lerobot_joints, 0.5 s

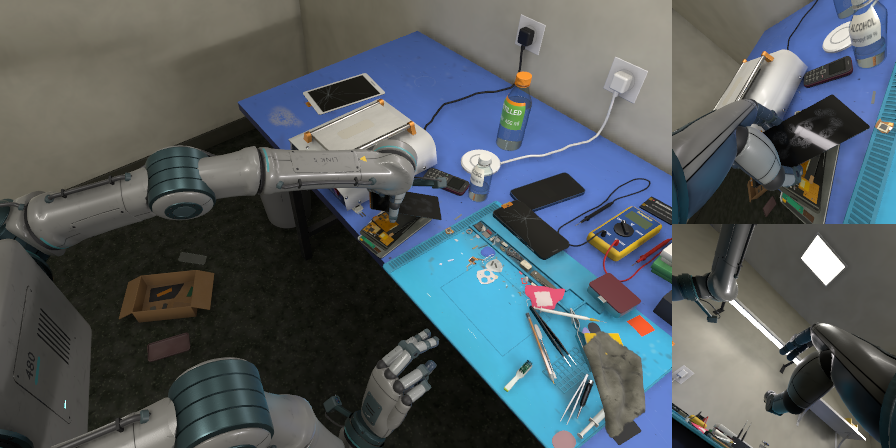R joints 106 -2 2 93 -82 154 -71, 634 -106 99, 96 27 2, -5 11 99, 59, tips 15 11 122, 23 85 123, 6 85 123, -9 32 79, -18 32 70. L joints 108 -12 -18 38 6 -78 106, 717 250 56, -4 0 -100, -31 -95 2, 49, tips 15 -15 122, 24 -85 123, 6 -73 122, -8 -29 63, -17 -31 56. Torso joints 669. Camera 444 -423 797, 15 66 -74, 95 -29 -8
{"right_j1.pos": 106.2, "right_j2.pos": -2.4, "right_j3.pos": 2.1, "right_j4.pos": 93.4, "right_j5.pos": -81.7, "right_j6.pos": 154.0, "right_j7.pos": -70.9, "right_grip.pos": 64, "right_thumb_x.pos": 15.0, "right_thumb_y.pos": 10.6, "right_thumb_z.pos": 121.8, "right_index_x.pos": 23.4, "right_index_y.pos": 85.1, "right_index_z.pos": 122.9, "right_middle_x.pos": 6.0, "right_middle_y.pos": 84.9, "right_middle_z.pos": 123.1, "right_ring_x.pos": -8.7, "right_ring_y.pos": 31.7, "right_ring_z.pos": 78.6, "right_little_x.pos": -18.0, "right_little_y.pos": 32.2, "right_little_z.pos": 70.2, "left_j1.pos": 108.5, "left_j2.pos": -11.8, "left_j3.pos": -17.7, "left_j4.pos": 38.2, "left_j5.pos": 5.6, "left_j6.pos": -78.2, "left_j7.pos": 105.9, "left_grip.pos": 53, "left_thumb_x.pos": 15.5, "left_thumb_y.pos": -14.6, "left_thumb_z.pos": 121.7, "left_index_x.pos": 23.8, "left_index_y.pos": -84.7, "left_index_z.pos": 123.0, "left_middle_x.pos": 6.2, "left_middle_y.pos": -72.6, "left_middle_z.pos": 121.6, "left_ring_x.pos": -7.5, "left_ring_y.pos": -29.0, "left_ring_z.pos": 63.4, "left_little_x.pos": -17.2, "left_little_y.pos": -30.6, "left_little_z.pos": 56.2, "t1.pos": 669.2}

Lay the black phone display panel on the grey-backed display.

{"right_j1.pos": 106.2, "right_j2.pos": -2.4, "right_j3.pos": 2.0, "right_j4.pos": 93.3, "right_j5.pos": -81.8, "right_j6.pos": 154.1, "right_j7.pos": -71.0, "right_grip.pos": 64, "right_thumb_x.pos": 15.3, "right_thumb_y.pos": 10.5, "right_thumb_z.pos": 121.8, "right_index_x.pos": 23.7, "right_index_y.pos": 84.3, "right_index_z.pos": 123.3, "right_middle_x.pos": 6.1, "right_middle_y.pos": 85.1, "right_middle_z.pos": 123.1, "right_ring_x.pos": -8.7, "right_ring_y.pos": 31.6, "right_ring_z.pos": 78.1, "right_little_x.pos": -17.8, "right_little_y.pos": 32.3, "right_little_z.pos": 70.8, "left_j1.pos": 104.3, "left_j2.pos": -10.9, "left_j3.pos": -18.6, "left_j4.pos": 33.6, "left_j5.pos": 6.1, "left_j6.pos": -81.4, "left_j7.pos": 109.2, "left_grip.pos": 37, "left_thumb_x.pos": 16.9, "left_thumb_y.pos": -26.0, "left_thumb_z.pos": 120.5, "left_index_x.pos": 22.7, "left_index_y.pos": -72.6, "left_index_z.pos": 123.1, "left_middle_x.pos": 6.1, "left_middle_y.pos": -70.6, "left_middle_z.pos": 121.2, "left_ring_x.pos": -7.7, "left_ring_y.pos": -29.2, "left_ring_z.pos": 62.4, "left_little_x.pos": -16.8, "left_little_y.pos": -30.6, "left_little_z.pos": 56.7, "t1.pos": 669.2}
